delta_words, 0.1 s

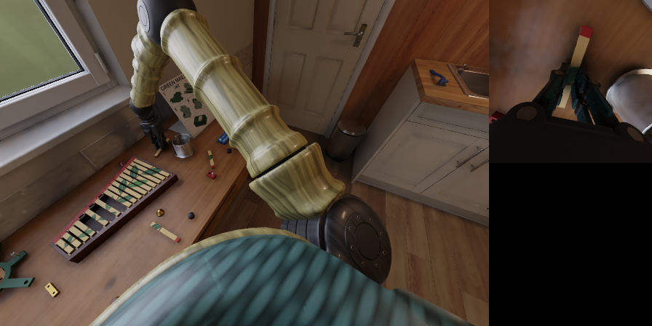R -438 636 675, 1 100 0, 98 -1 -22, 16. Base. Head -46 49. Camera 1394, 0 76 65, 100 0 0

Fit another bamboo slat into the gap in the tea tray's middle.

R up 9 near 1 close 6 B500500500
